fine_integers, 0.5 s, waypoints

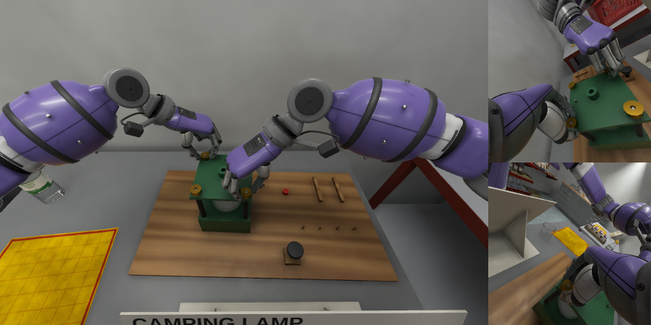R 417 -4 936, -1 5 -100, -31 95 5, 20, tips 15 28 125, 24 63 126, 6 63 125, -10 40 65. L 532 104 936, 2 -5 -100, -31 95 -5, 19, tips 15 -29 125, 24 -63 126, 6 -63 125, -10 -40 66. Base. Head 0 47. Camera 174 0 1288, 68 0 -73, 0 -100 0
41667,-425,93576,4894,-30963,-733,1980,1478,2841,12456,2398,6344,12561,633,6300,12544,-989,4024,6548,53248,10395,93577,-4849,30928,-739,1915,1451,-2869,12469,2439,-6255,12555,626,-6313,12529,-999,-4021,6615,0,0,0,17,8200

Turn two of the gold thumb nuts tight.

41665,-429,93368,4081,-31080,-694,48,1883,6285,11008,2118,4730,11988,527,4727,11795,-989,4024,6248,53232,10426,93470,-4169,31035,-749,32,1831,-6101,11136,2107,-4528,11937,514,-4776,11785,-999,-4020,6315,11,4,0,16,8192
